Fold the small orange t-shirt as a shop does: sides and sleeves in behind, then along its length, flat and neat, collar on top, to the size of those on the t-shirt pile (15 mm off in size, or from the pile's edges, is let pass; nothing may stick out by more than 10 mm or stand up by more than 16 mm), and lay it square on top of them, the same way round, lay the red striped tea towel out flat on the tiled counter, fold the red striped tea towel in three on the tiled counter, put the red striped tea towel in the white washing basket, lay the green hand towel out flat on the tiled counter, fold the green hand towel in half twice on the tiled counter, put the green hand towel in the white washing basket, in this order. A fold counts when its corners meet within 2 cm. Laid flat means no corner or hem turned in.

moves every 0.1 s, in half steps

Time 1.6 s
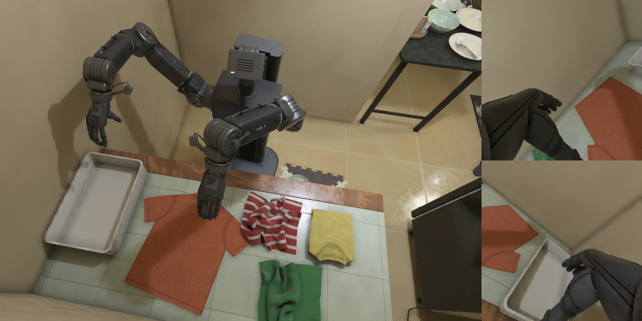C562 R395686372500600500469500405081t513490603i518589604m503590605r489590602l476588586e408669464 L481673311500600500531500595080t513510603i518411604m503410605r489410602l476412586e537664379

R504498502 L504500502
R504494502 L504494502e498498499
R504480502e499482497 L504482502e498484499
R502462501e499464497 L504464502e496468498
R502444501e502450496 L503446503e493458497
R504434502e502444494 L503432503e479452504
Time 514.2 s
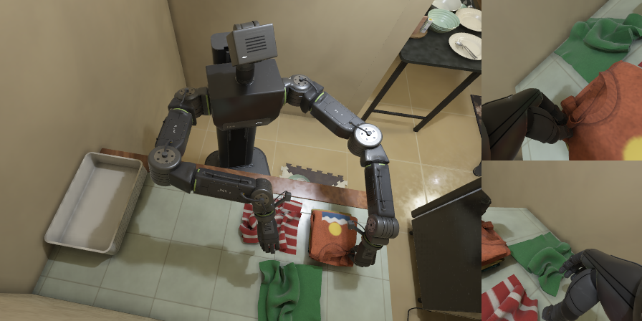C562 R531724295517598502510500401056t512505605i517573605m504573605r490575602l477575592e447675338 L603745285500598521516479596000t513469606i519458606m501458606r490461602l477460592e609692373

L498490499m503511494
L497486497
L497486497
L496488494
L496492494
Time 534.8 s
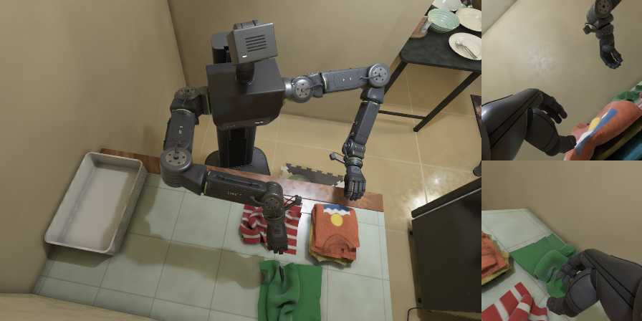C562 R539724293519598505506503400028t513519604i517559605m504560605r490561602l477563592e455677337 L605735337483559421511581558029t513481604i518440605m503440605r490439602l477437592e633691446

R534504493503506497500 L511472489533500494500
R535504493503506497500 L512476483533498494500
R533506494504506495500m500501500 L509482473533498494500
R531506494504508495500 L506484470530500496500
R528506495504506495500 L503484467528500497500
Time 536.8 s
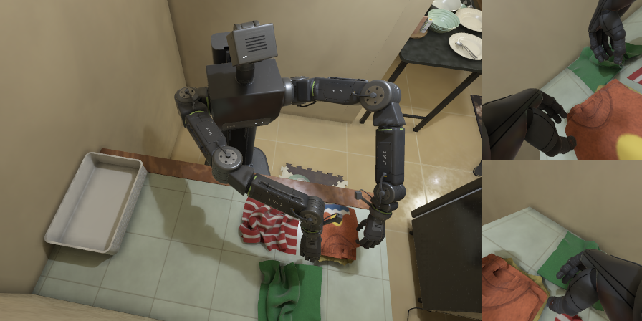C562 R569733289529595514487518402030t513518605i517560605m504561605r490561602l477563592e491687345 L607731298493600502514500599029t512482604i518440605m503440605r490439602l477437592e608653388

R527512503503506499500 L498516454527496494500e497570440
R524512504 L495516456526496496500e497578442
R519510506502504496500 L494516458524496495500e497584446
R513508506e535522524 L494514467519498495500e496582453
R504504506501502498500 L498510480512498497500e496562468
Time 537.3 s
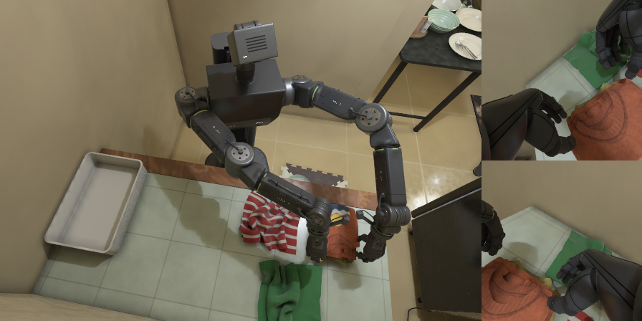C562 R574735289531594515485520403030t513518605i517560605m504561605r490561602l477563592e501690351 L606735290496598520512481597029t512482604i518440605m503440605r490439602l477437592e607668377

hold
hold
R494498504
hold
hold
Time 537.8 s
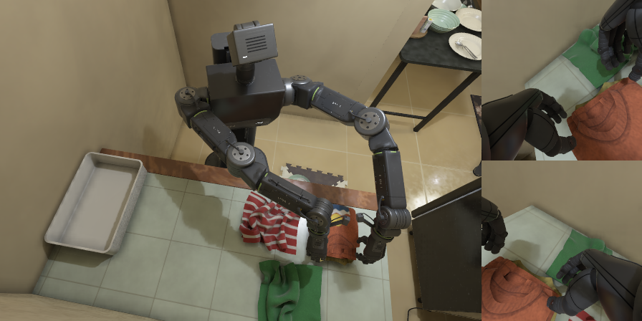C562 R574735289530594515484520403030t513518605i517560605m504561605r490561602l477563592e502691351 L607735289496598521512480597029t512482604i518440605m503440605r490439602l477437592e607672375

hold
hold
hold
R492498508
hold
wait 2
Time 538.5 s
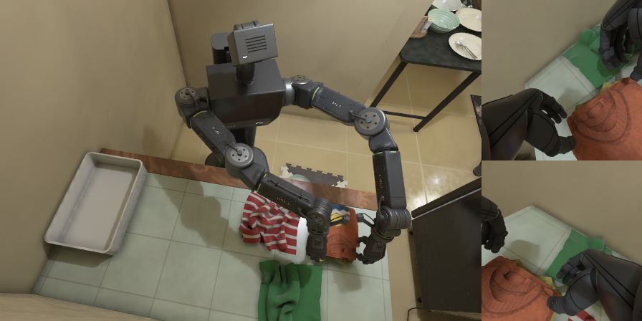C562 R574735289530594515484520403030t513518605i517560605m504561605r490561602l477563592e501691350 L607735289496598521512480597029t512482604i518440605m503440605r490439602l477437592e607672375

L498498504
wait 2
L507486505496498500500
L514472508489498500500
L525460513481496498500
L530456517478496499500
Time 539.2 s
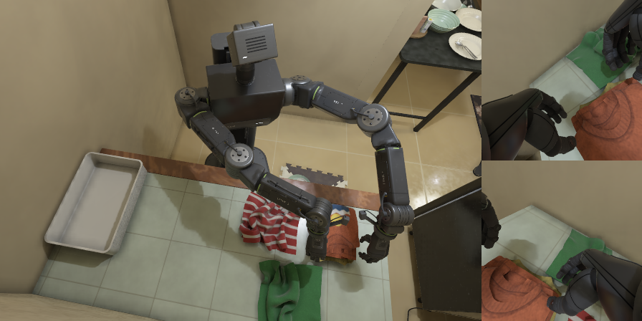C562 R574735289530594515485520403030t513518605i517560605m504561605r490561602l477563592e501691350 L608733289496598517511483598029t512482604i518440605m503440605r490439602l477437592e609670378

L534458521475496498500
L538464523475496498500
L541472526473496497500e534482554
L546476530470496498500e532482557
L549478534470496498500e531484559
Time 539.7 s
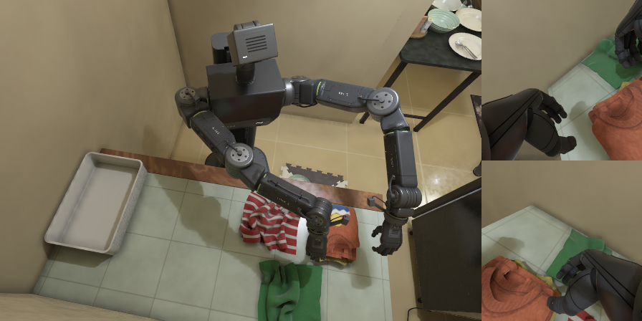C562 R574735289530594515485520403030t513518605i517560605m504561605r490561602l477563592e501691350 L617726293497600498508502600029t512482604i518440605m503440605r490439602l477437592e617664391

L550480536470496498500e530490561
L553480540468496497500e533498564
L554482541468496497500e533506564
L555484543468496499500e534512569
L555486545468494497500
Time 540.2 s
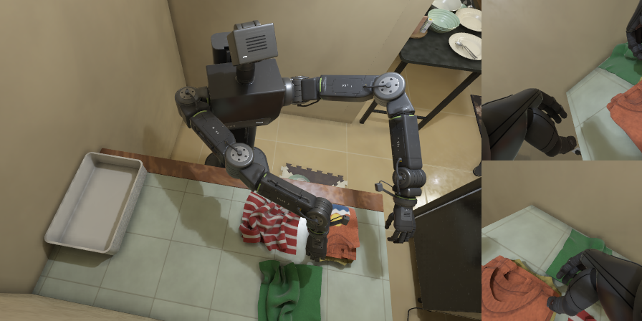C562 R574735289530594515485520403030t513518605i517560605m504561605r490561602l477563592e501691350 L630721300499596473505527596029t512482604i518440605m503440605r490439602l477437592e624663405

L556488548470494498500
L555490550470494498500
L555492550470496498500
L553494549472496499500
L549496547475496498500
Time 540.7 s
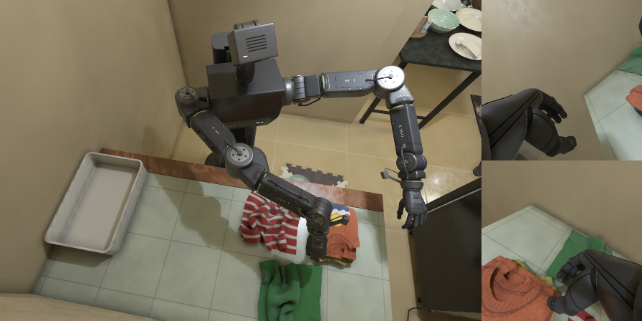C562 R574735289530594515485520403030t513518605i517560605m504561605r490561602l477563592e501691350 L642719309501588452502548588029t512482604i518440605m503440605r490439602l477437592e632673422

L548498546475496498500
L544498545477496497500
L539498541479498498500
L524498530487498499500
hold
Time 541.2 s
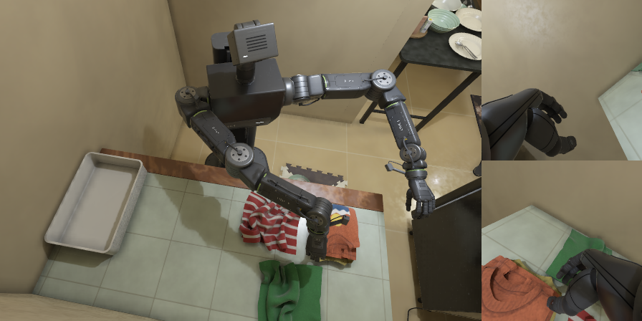C562 R574735289530594515485520403030t513518605i517560605m504561605r490561602l477563592e501691350 L652719317504580440501560580029t512482604i518440605m503440605r490439602l477437592e635690434

L501496509
hold
hold
hold
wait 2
L493494506
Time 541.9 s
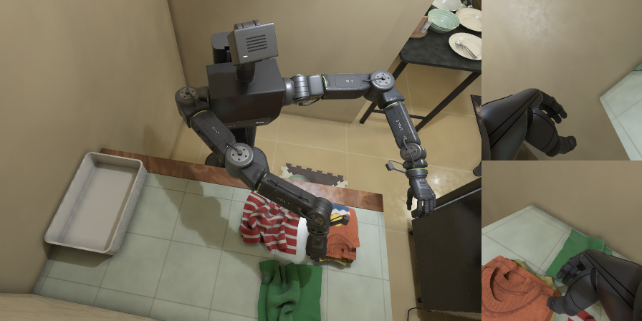C562 R574735289530594515485520403030t513518605i517560605m504561605r490561602l477563592e501691350 L653719318504579439501561579029t512482604i518440605m503440605r490439602l477437592e635691435

hold
L493494506
L493496506
hold
hold
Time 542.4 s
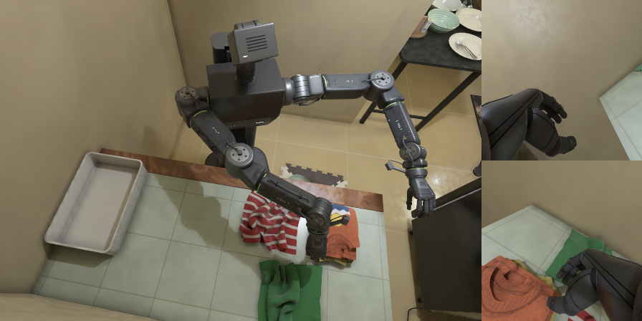C562 R574735289530594515485520403030t513518605i517560605m504561605r490561602l477563592e501691350 L653719318504579439501561579029t512482604i518440605m503440605r490439602l477437592e635691435

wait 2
L498494506497500501500
L501492507496498500500
L508490508491496501500
L511488509488494503500
L516488509485492504500
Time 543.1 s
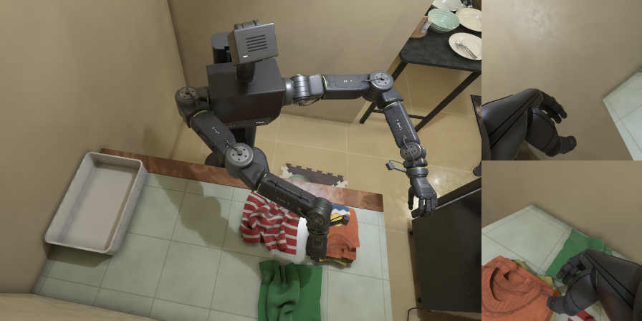C562 R574735289530594515485520403030t513518605i517560605m504561605r490561602l477563592e501691350 L654718318504577437499564577029t512482604i518440605m503440605r490439602l477437592e635693436

L518488508482490506500
Re505502504 L522490505480488507500e499528506
L521494502480486507500
L518498494481486509500
L512504483483484510500
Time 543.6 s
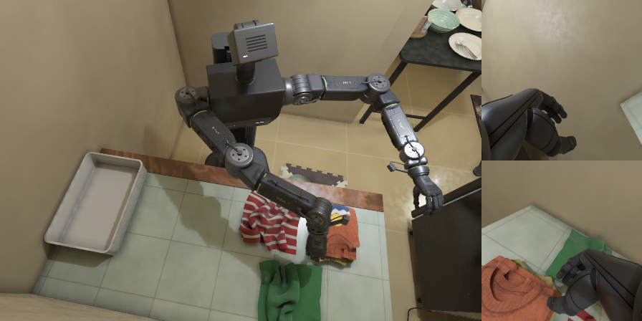C562 R574735289530594515485520403030t513518605i517560605m504561605r490561602l477563592e501691350 L659716318507567426489574567029t512482604i518440605m503440605r490439602l477437592e634699437

L503510473487484510500
L490514463492486509500e497536466
L477516453496490509500e496538453
L462518442502496510500e495532446
L446514433508502508500e494520437
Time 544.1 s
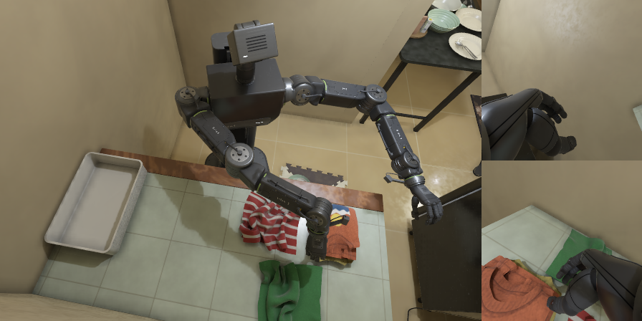C562 R574735289530594515484520403030t513518605i517560605m504561605r490561602l477563592e501691350 L658720309509564424477576561029t512482604i518440605m503440605r490439602l477437592e634707430

L429508426514508504500e494508428
L416500427516512498500e493500425
L408492430518518494500e492486427
L403484437519522491500e491474429
L404476446518526488500
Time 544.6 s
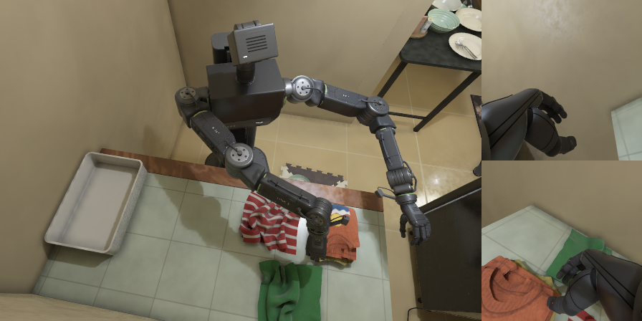C562 R574735289530594515484520403030t513518605i517560605m504561605r490561602l477563592e501691350 L641721293502572431483568571029t512482604i518440605m503440605r490439602l477437592e632706415

L408470456517526486500
L415466464515526485500e490460448
L427466473513524486500e491454455
L436468481513522486500e492456464
L448472489510518487500e493462471
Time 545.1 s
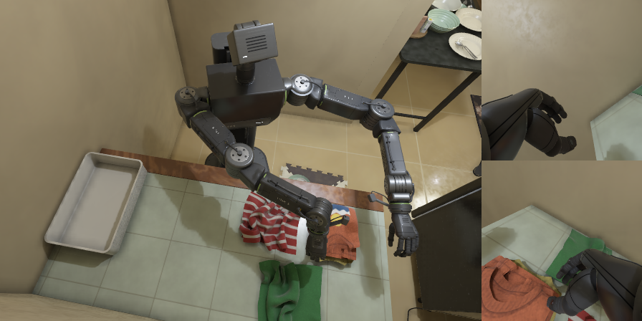C562 R574735289530594515485520403030t513518605i517560605m504561605r490561602l477563592e501691350 L625715285498580440504560580029t512482604i518440605m503440605r490439602l477437592e631698405

L461478494507514490500e493476480
L475484498503510493500e497484488
L485490500
hold
hold
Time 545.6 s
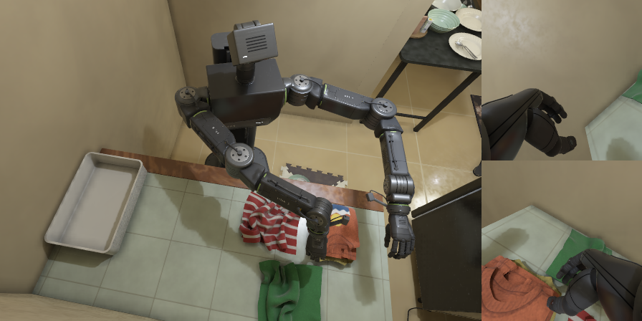C562 R574735289530594515485520403030t513518605i517560605m504561605r490561602l477563592e501691350 L620713284499582442512558581029t512482604i518440605m503440605r490439602l477437592e630694403

hold
hold
hold
L497500501
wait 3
Rt500502500i500498500m500499500r500499500l500499500 L495498502506500501500t500499500m500501500r500501500
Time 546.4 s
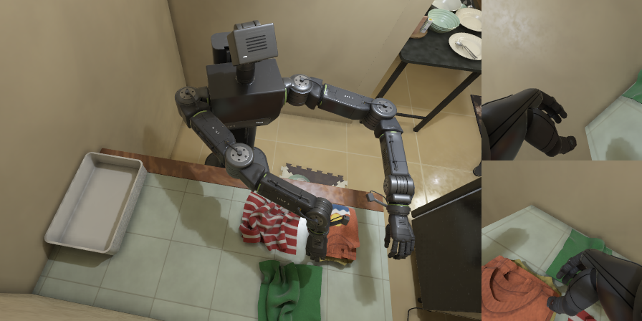C562 R574735289530594515485520403030t513518605i517560605m504561605r490561602l477563592e501691350 L620713284498582442512557581029t512482604i518440605m503440605r490439602l477437592e630694403

R496500505500502500500t500505499r500497500l500497500 L495500502513500501500t500496500r500502500l500502500
R496502505t501513497i500493499m500497499l500497500 L493502501519500502500t501488497i500505499m500503499
R495504507t500503500i500498500m500499500 L491504501521500502500t500497500i500501500m500501500l500502500
Rt500497501m500498500 L488506502523502503500t501491498i500505500m500503500
R495502507i500502500 L488510502525502502500t500506502i500499501m500500501
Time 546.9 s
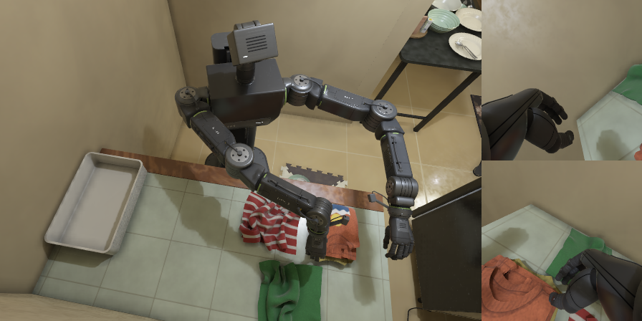C562 R574736290530594515484520403022t513523604i517557605m504558605r490558602l477560592e501692350 L619714284497589454512546588017t513473603i518444605m504443605r490441602l477439592e629693399

R497502507 L488514503527500503500
R497504507 L486516503527500503500t499507501
R497504507 L486520503530500502500m500499500
R496504505 L483524504530500502500
R496504505 L481526503530500502500
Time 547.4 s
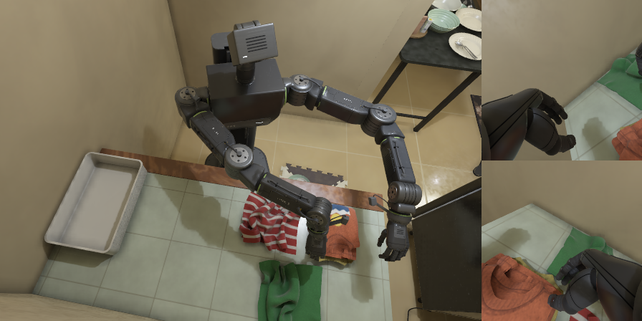C562 R574737290530594515484520403024t513521605i517557605m504557605r490558602l477560592e500692350 L616719285494596474511527596026t512480604i518442605m503441605r490441602l477439592e626691394

R496504505 L481528505530500502500
R497504507 L481530505530502502500
R497504507 L481532505532502503500
R498504506 L479534504530500502500
R496504505 L478536506529500499500
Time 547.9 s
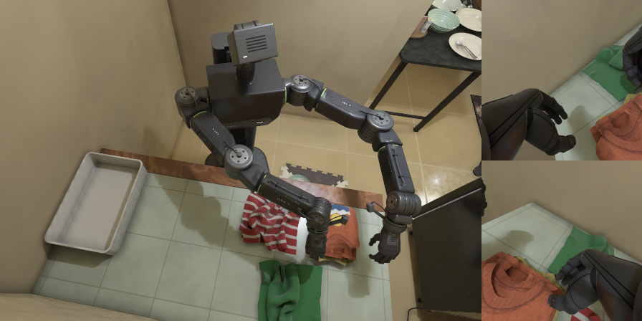C562 R574739291530594515484520403024t513521605i517557605m504557605r490558602l477560592e500693350 L613727286492600496512505599026t512480604i518442605m503441605r490441602l477439592e621691386

R496504505 L477538508528500497500e473496467
R496504505 L478542510528500497500
R498502506 L476542509526500496500
R498502506 L476544509523500497500
R498502506 L478542510521500496500
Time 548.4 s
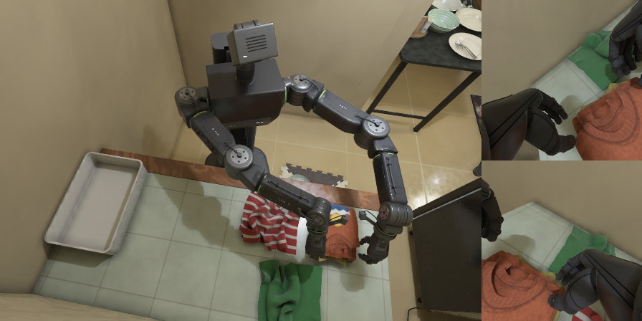C562 R574740291530594515484520403024t513521605i517557605m504557605r490558602l477560592e501693350 L608736288494599515512486598026t512480604i518442605m503441605r490441602l477439592e616691380

R496502505 L480538511519500497500
L485524509
R496500505 L491512507507500499500
hold
hold
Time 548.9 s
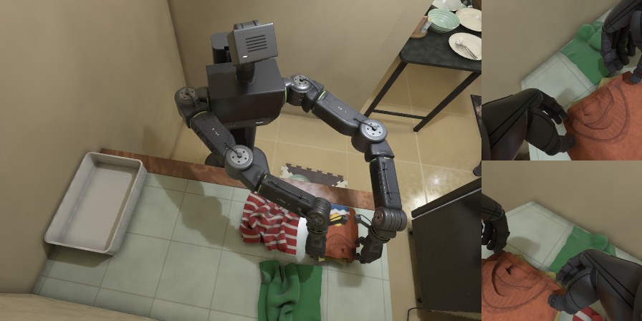C562 R575740291530594515484520403024t513521605i517557605m504557605r490558602l477560592e501693350 L607740290495597522512479597026t512480604i518442605m503441605r490441602l477439592e614692377

hold
R496502505 L497500501
R495506507 L497504501
R495508507 L497508501
R496510509 L497510503
R496512509 L497512503
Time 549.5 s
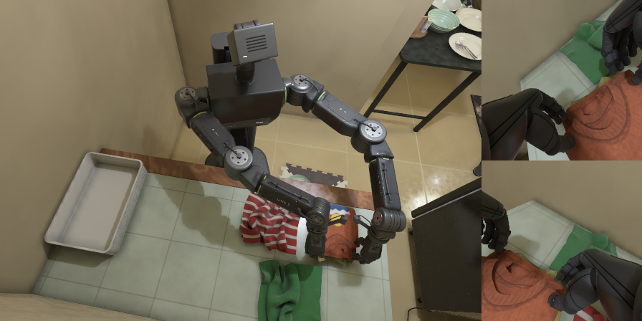C562 R575742292530594515484520403024t513521605i517557605m504557605r490558602l477560592e500694350 L606742289495597522512479597026t512480604i518442605m503441605r490441602l477439592e614693377

R496514509502502501500 L498512504
R497514507 L499514502498500499500
R497512507 L499512502
R497510507 L498512504
R495510507 L497508503
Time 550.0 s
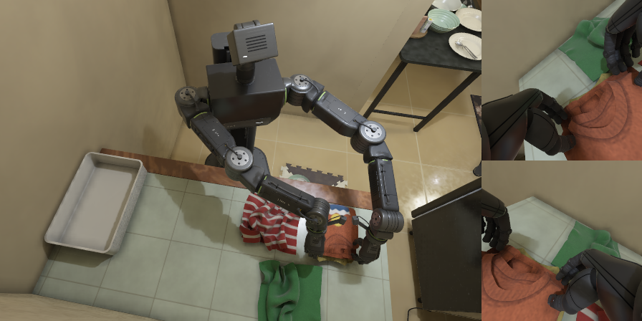C562 R575745293530594515483521404024t513521605i517557605m504557605r490558602l477560592e501696350 L607745289496598521512479597026t512480604i518442605m503441605r490441602l477439592e614694377

R495506507
hold
hold
hold
R496498505t500506500i500496500m500495500r500496500l500495500 L498498504t500495500i500505500m500505500r500505500l500505500
R497498507 L499498506
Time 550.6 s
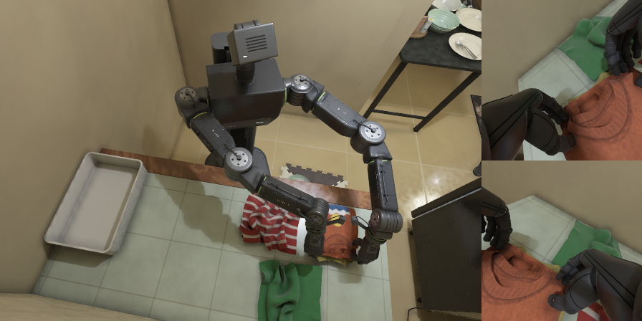C562 R575746293530594515483521404021t513522605i517556605m504556605r490557602l477559592e500696350 L607746289496598521512479597024t512479604i518443605m503442605r490442602l477440592e614695377

R496498509t500506500i500496500m500495500r500496500l500495500 L499498508t500495500i500506500m500505500r500505500l500505500
R496498509t500505500i500496500m500495500r500496500l500495500 L498498510t500496500i500506500m500505500r500505500l500506500
R496496509t500505500i500496500m500495500r500496500l500494500 L498498510t500496500i500506500m500505500r500505500l500506500
R498496510t500505500i500496500m500495500r500496500l500494500 L499496508t500496500i500506500m500505500r500506500l500506500
Rt500505500i500495500m500495500r500495500l500494500 L499496508t500495500i500506500m500506500r500506500l500506500
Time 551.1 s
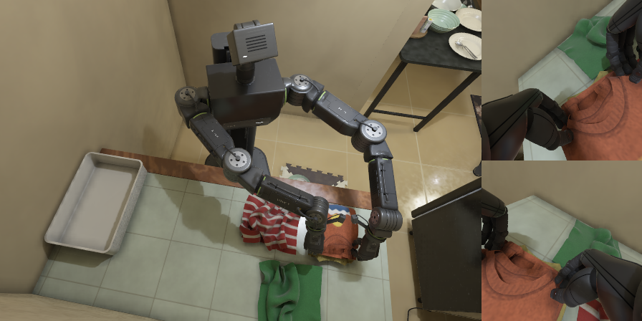C562 R575745294530594515483521404006t513531605i517550605m504548605r490551602l476550592e499696349 L607746291496598521511479597008t513472605i518452606m504451606r490451602l477450592e615695379

R496498509t500506500i500495500m500495500r500495500l500494500 L499496508t500495500i500506500m500506500r500506500l500506500
Rt500506500i500495500m500495500r500495500l500494500 Lt500495500i500507499m500506500r500506500l500506500
Rt500507499i500495500m500494500r500495500l501494500 L498498506t500495500i500507498m500506500r500506500l501506500
Rt500507499i500494499m500494499r500495500 Lt500494499m500506499r500505500
R497498503i500492498m500494499r500495500 Lt501492497i499505498m500503498
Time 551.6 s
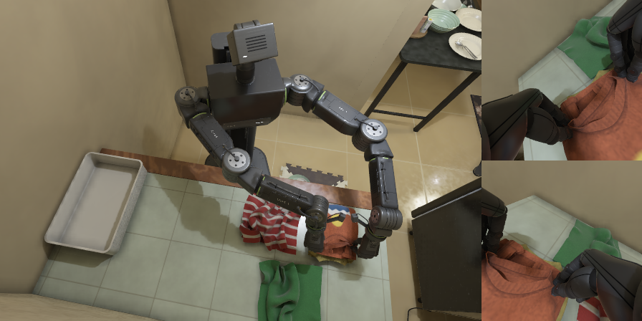C562 R575745295530594515483521404000t513534606i518545606m503542607r490543602l477541592e498696349 L607745292496598521512479597000t512470606i519458606m503459606r489460603l477459592e616695380

Rt500511497m500495498r500495500 Lt502480492i498512495m500505496
Rt502523491i498487495m501493496 Lt504470486i497517492m501508495
Rt504534484i497482492m501490494 Lt504468483i497519490m501509495
Rt504535482i498481491m501489494 Lt504468484i496518491
Rt505530484
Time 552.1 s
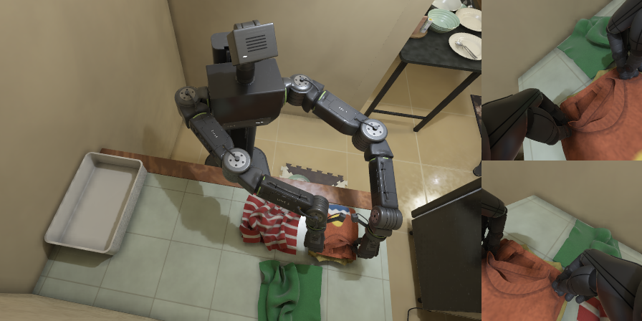C562 R575745295530594515483521404000t512541604i518541605m504538605r490538602l477540592e499696349 L607745292496598521512479597000t512467605i518458606m504459605r489461603l477460592e616695380

hold
Li497520490
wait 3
R497498503
R497498501
hold
hold
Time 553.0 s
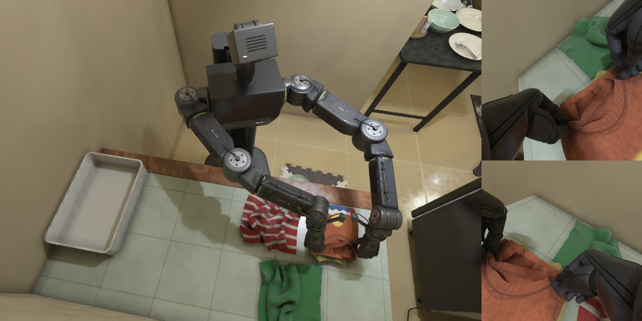C562 R575745295530594515483521404000t512544603i519541605m503538605r490538602l477540592e499696349 L607745292496598521512479597000t512467605i518457606m504458606r489461603l477460592e616695380

Rt505526485
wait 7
Rt505524487i497484492m501493496r500501500l499500500
R497496503499500497500t503510495i498494497m500502499r499507501l499504500
R496492500t501487501i500510501m499514500r499516501l499513501
R496490500t501474502i500516501m499518501r499520500l500518500
R494490498t501474503i500513500m499517501r500514499
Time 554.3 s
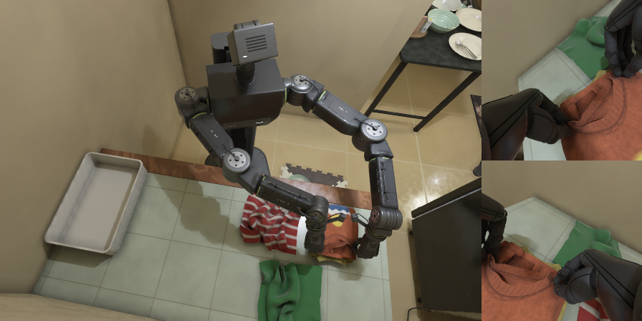C562 R575745294531594515483521404000t512538603i519550606m502548605r489552603l476552593e498696349 L607745292496598521512479597000t512467605i518457606m504458606r489461603l477460592e616695380

R496490498500498500500i499510499m501512500r501508499l501506499
R496492500t500493500l501505499
R496492500m501502500
hold
hold
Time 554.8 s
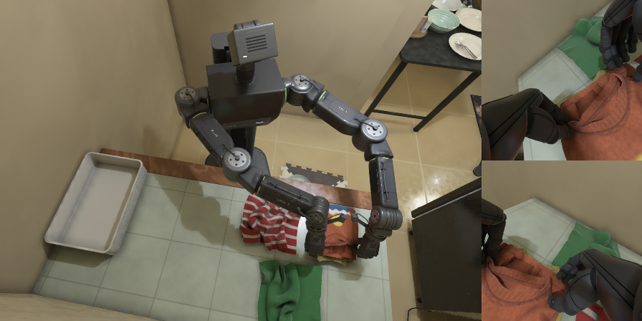C562 R575743293531594515484521404028t513520605i518560605m503560605r490560602l477561591e499695349 L607745292496598521512479597000t512467605i518457606m504458606r489461603l477460592e616695380

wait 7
R499496508
R503496514
R503496519
R503498519
R502498516
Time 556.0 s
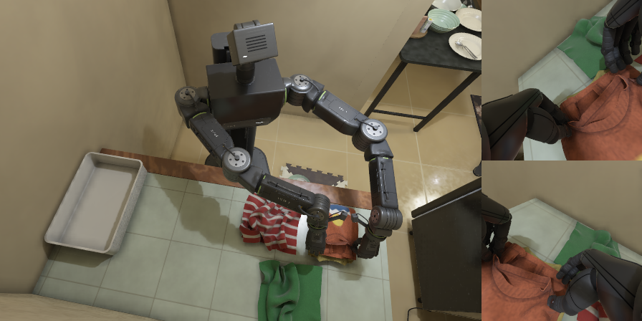C562 R576743295531594515484521404028t513520605i518560605m503560605r490560602l477561591e499695349 L607745292496598521512479597000t512467605i518457606m504458606r489461603l477460592e616695380

R500502511
R499506508
R497512507
R498516506
R496516505
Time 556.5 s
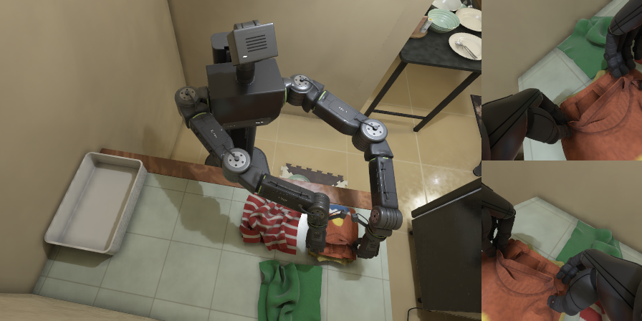C562 R577745297531594515484521404028t513520605i518560605m503560605r490560602l477561591e498696349 L607745292496598521512479597000t512467605i518457606m504458606r489461603l477460592e616695380

R496512505
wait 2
R497500503
Rt500499500
hold
Rt500506500i500496500m500495500r500495500l500495500
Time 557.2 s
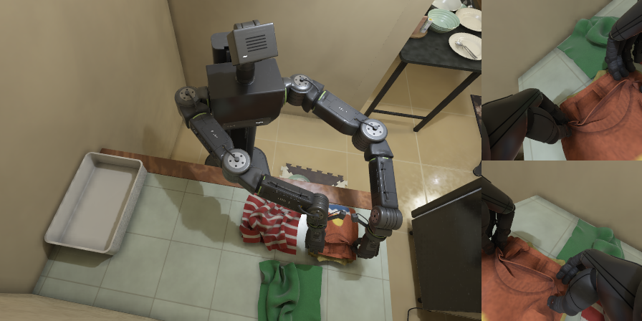C562 R577746297531594515484521404027t513519605i518559605m503559605r490560602l477561591e498697349 L607745292496598521512479597000t512467605i518457606m504458606r489461603l477460592e616695380

R498500506t500505500
Rt500505500i500496500m500495500l500495500
R497498507t500505500i500496500m500495500r500495500l500495500
R497498507i500496500m500495500
R497498507t500505500i500496500m500495500r500495500l500496500
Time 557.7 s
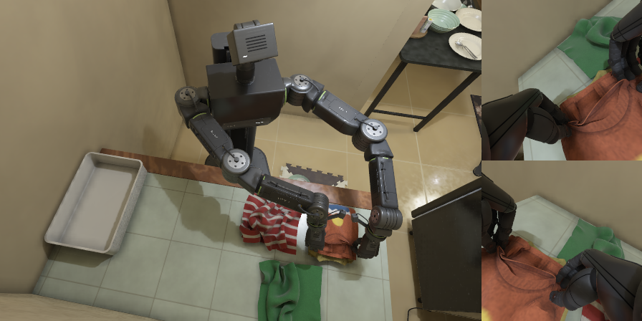C562 R577746298531594515484521404012t513527605i518553605m503551605r490552602l477553591e498697348 L607745292496598521512479597000t512467605i518457606m504458606r489461603l477460592e616695380

R497498507t500505500i500496500m500495500r500495500l500496500
R497498507t500505500i500496500m500495500r500495500l500496500
Rt500506500i500495500m500495500r500495500l500496500
R498498506t500507499i500495500m500494499r500495500l500496500
Rt500508499i500495500m500494499r500495500l500496500
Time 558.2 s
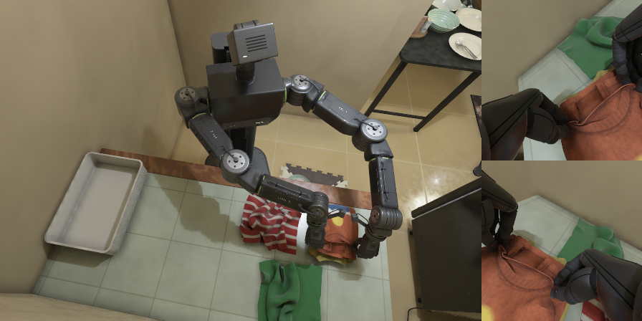C562 R577746298531594515484521404003t513531606i518548606m503546606r490546602l477547591e498697348 L607745292496598521512479597000t512467605i518457606m504458606r489461603l477460592e616695380

Rt499508499i500494499m500494499r500495500l500495500
Rt499503499i500493499m500493499r500494500l500495500
Ri500493499l500495500
Ri500493498
Rt501518495i499494498m501495497
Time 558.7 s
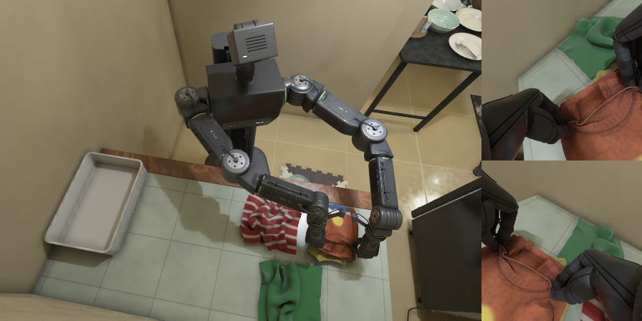C562 R577746298531594515484521404000t513529606i519542605m503542607r490539603l476540592e498697348 L607745292496598521512479597000t512467605i518457606m504458606r489461603l477460592e616695380

Rt503529489i498490495m501492495
R497500503t504538482i497485492m502489493
hold
Rt503531484m503489494
hold
